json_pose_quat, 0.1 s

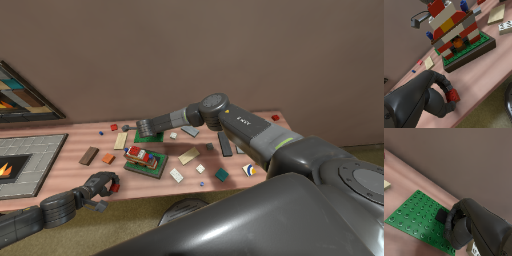R 542 19 8, 1 0 -100, 94 -34 1, 0, tips 18 41 106, 20 50 107, 6 44 71, -10 40 63, -21 39 56. L 313 252 26, 0 0 -100, -90 43 0, 26, tips 14 -25 124, 24 -66 125, 6 -66 125, -10 -43 56, -22 -42 51. Base. Head -20 54. Camera 60 -23 664, 55 -20 -81, -34 -94 0
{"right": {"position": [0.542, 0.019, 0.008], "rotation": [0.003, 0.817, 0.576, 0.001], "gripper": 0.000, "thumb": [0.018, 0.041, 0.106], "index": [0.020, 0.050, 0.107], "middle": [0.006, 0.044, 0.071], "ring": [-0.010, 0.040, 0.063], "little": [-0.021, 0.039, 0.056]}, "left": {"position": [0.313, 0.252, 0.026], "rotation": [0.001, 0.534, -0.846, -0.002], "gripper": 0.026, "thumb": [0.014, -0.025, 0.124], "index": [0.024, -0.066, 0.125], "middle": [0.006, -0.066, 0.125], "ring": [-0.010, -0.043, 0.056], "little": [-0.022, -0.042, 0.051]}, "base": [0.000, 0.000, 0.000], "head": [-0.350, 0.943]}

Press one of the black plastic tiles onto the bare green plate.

{"right": {"position": [0.540, 0.019, -0.005], "rotation": [0.002, 0.817, 0.576, 0.000], "thumb": [0.019, 0.052, 0.099], "index": [0.021, 0.041, 0.101], "middle": [0.006, 0.044, 0.069], "ring": [-0.010, 0.040, 0.060], "little": [-0.020, 0.040, 0.054]}, "left": {"position": [0.312, 0.252, 0.026], "rotation": [0.002, 0.534, -0.846, -0.001], "gripper": 0.011, "thumb": [0.017, -0.046, 0.118], "index": [0.023, -0.057, 0.122], "middle": [0.005, -0.056, 0.121], "ring": [-0.011, -0.043, 0.056]}}
